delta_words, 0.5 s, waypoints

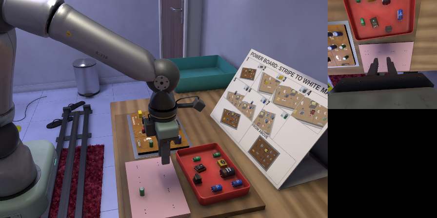R -6 448 545, 0 100 0, 24 0 -97, 24. Base. Camera 561, -1 49 87, 100 1 0

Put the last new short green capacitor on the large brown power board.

R left 56 down 16 near 55 cw 2 B500500500
